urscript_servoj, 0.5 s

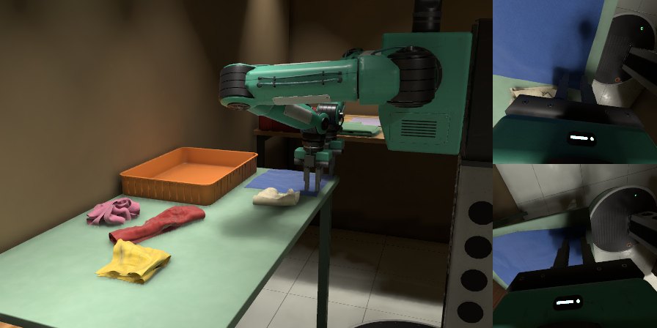R joints 90 54 -125 137 -117 67 0, 352 -230 23, 0 0 -100, -100 4 0, 23. L joints 87 7 -114 116 75 -69 21, 359 -47 24, 1 0 -100, -100 4 -1, 23. Torso joints 636. Base. Camera 19 1396 489, 35 -90 -26, -93 -36 -1
servoj([1.5781, 0.9450, -2.1810, 2.3829, -2.0377, 1.1659, 0.0078]) # right
rq_move(202) # right
servoj([1.5260, 0.1216, -1.9984, 2.0322, 1.3148, -1.2078, 0.3583]) # left
rq_move(202) # left
set_torso([0.636])
set_base([0.000, 0.000, 0.0000])

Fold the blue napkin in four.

servoj([1.5575, 0.9410, -2.1886, 2.3729, -2.0638, 1.1553, 0.0138]) # right
servoj([1.5101, 0.1220, -2.0098, 2.0284, 1.2908, -1.2021, 0.3638]) # left
set_base([0.000, 0.000, -0.0001])
